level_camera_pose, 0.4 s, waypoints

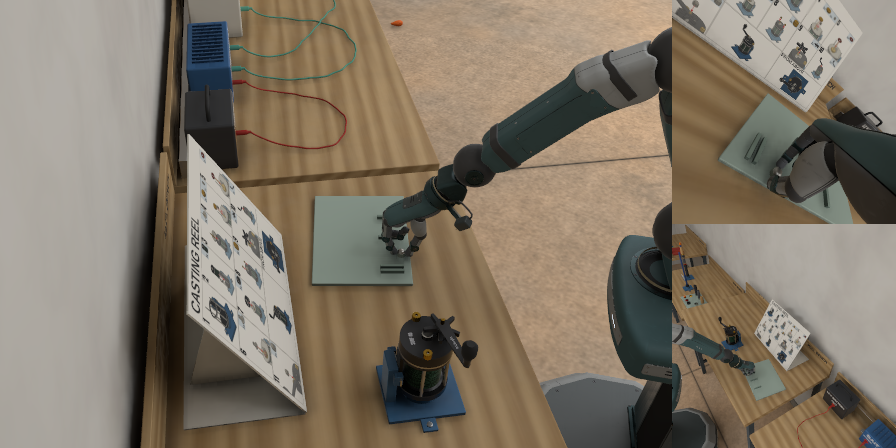R 128 945 995, 0 100 0, -98 0 18, 5, tips 15 31 124, 15 60 125, 6 43 75. Base. Camera 969, 0 66 75, 100 0 0
R532736499500600500402500518005t500500500i500500500m500500500 B500500500

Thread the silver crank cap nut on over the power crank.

R532734499500600500402500518000t501507498i501494498m500500497
